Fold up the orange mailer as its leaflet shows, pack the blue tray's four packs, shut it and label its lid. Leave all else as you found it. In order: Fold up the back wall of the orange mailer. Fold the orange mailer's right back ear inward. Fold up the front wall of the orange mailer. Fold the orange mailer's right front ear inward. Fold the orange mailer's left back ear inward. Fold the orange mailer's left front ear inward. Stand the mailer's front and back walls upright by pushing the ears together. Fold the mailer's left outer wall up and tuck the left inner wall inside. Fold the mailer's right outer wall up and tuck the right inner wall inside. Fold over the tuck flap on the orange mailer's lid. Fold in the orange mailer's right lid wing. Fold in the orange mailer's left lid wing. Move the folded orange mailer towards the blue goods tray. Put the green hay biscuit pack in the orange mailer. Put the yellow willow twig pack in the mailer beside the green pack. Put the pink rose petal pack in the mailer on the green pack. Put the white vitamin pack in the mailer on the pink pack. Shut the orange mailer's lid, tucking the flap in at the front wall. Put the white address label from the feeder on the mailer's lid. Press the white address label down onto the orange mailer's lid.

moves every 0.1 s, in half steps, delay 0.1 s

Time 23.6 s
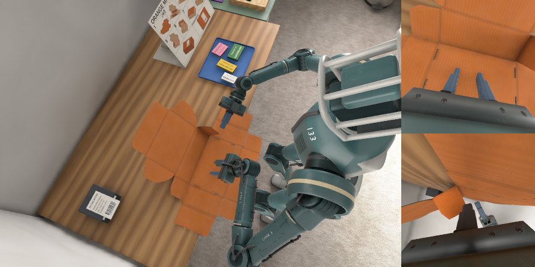C566 R511781378453540421585545472000e606756451 L496784334445581522536499593047e520745247

R560500516501502506500 L487502494481500451500
R561500509499502506500 L487504494481500449517
R562500503499502506500 L489508494481502451500
R563500501499502506500 L491508494484502458512
R563500501499502506500 L493514495489502472500
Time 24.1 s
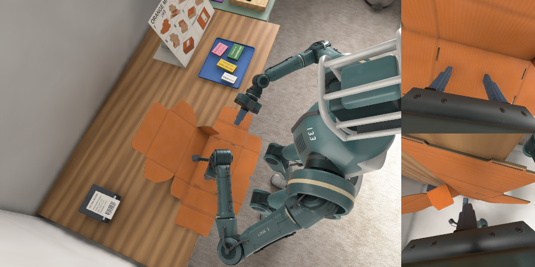C566 R526780381449538423582549470000e620752455 L493785332482598508537499593076e513742253

R561502501499502506500 L493520497495500485500
R562502503501502506500 L498524500
R558500504501500506500 L500526500
R537500503 L502520500
R514502501 L503508504
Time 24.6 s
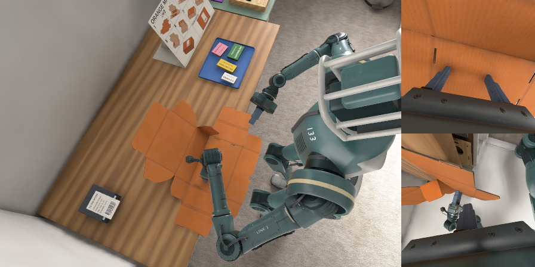C566 R542780382446535423578554469000e636743458 L492791332492600505537499593080e513743256

R519508494498502502500 L508502521
R538518487499506506500 L516502542
R560528481499508508500 L523502559500502500500
R569532477500508510500 L525502562
R575534474500508510500 L526502564
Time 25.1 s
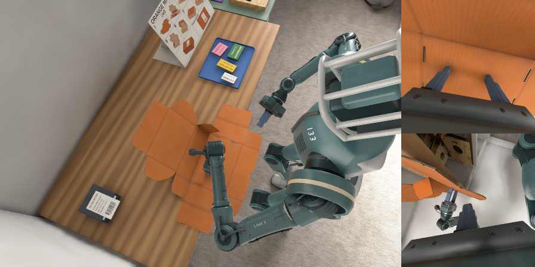C566 R553785379440531426574558465000e648742453 L496791343491600504537499593079e511746266

R573532475500508510500 L525502561e491508554
R546520486 L515502538
L506502513
R502502500500500502500 L500502502
hold
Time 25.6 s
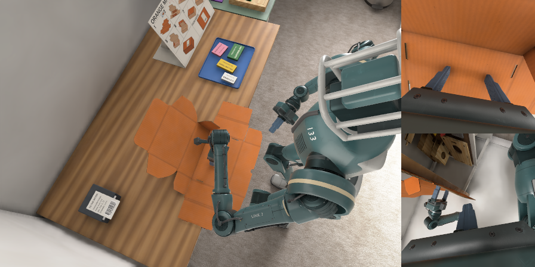C566 R563789375436528428569562462000e660743445 L500791351491600504537499593080e509747274

hold
L497488492
L493474481
R500500498 L482478458500498500500
L477496441500496500500
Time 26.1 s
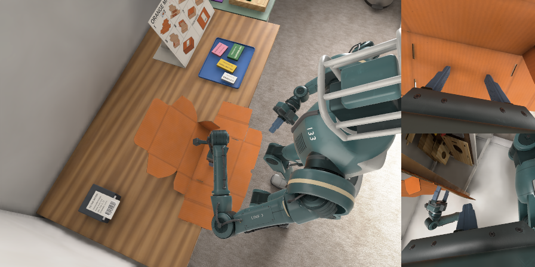C566 R563790375436528429569562462000e661743444 L499788348492600505537499593080e509746272

L479512439
L483520448500498500500
L488524470
L494520491
L500512498
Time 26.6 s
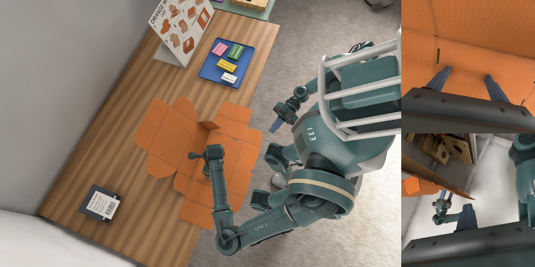C566 R563789375436528429569562462000e660743444 L494791336491600504535499594080e512744260

R498502502 L500512502
R501502506 L508512521
R504502511 L516512544500502500500
R507502515 L521512559500504500500
R507502515 L523512561500504500500
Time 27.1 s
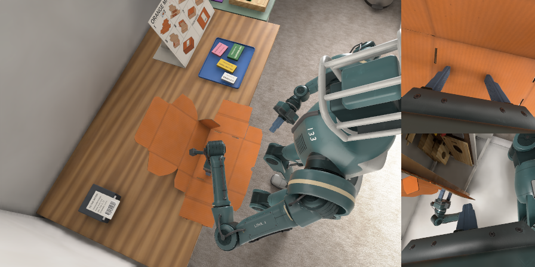C566 R564790377436528429569562462000e662742443 L496791343491599504536499593079e511746266

R506502513 L523512559500504498500
R505502515 L523512559500504498500
R505502515 L523512561500506500500
R504502513 L522512555
R504500509 L515512538
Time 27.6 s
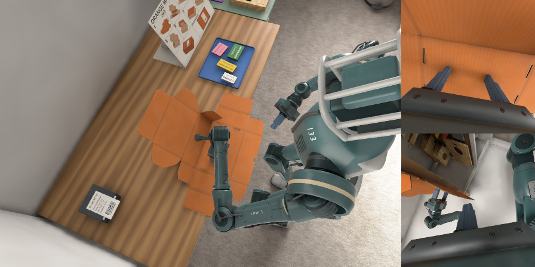C566 R566790381436528429569562462000e664741443 L501791356492600504540499592079e509748278

hold
hold
hold
R493532473496506503500 L504512499500504500500
R484558446493510505500 L505512495500508500500e498498490
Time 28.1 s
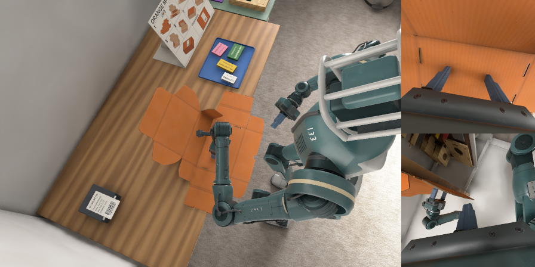C566 R566791381435528429569562462000e664740442 L502791359491600504540499592080e510749282

R468550447493510505500 L506514491500510498500e498496486
R453528466497508505500 L506514489500508498500
R444510484498506502500 L506514487500508498500
R448496495498504502500 L505514485500508498500
R467470498496502503500
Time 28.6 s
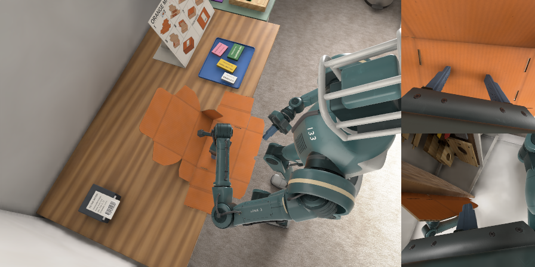C566 R555799371429521433562563454000e659758431 L503791357491599506547499588079e509748279

R485446497496502503500e491486528
R489436498498500502500e486474545
R482436499e468472561
R472442501502496498500e441466580
R468450502505494495500e417458592 L501514496
